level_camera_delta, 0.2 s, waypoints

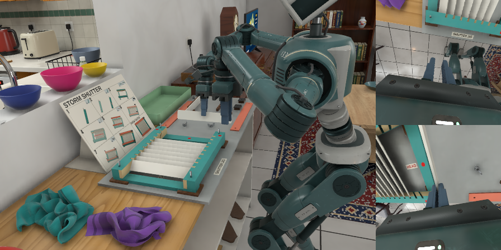R 43 495 1297, -8 97 -23, 32 24 92, 4. L 95 363 894, 0 100 0, 41 0 91, 18. Base. Camera 616, -2 39 92, 100 5 0

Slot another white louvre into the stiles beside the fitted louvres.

R465491465473501510496 L500500500 B500500500
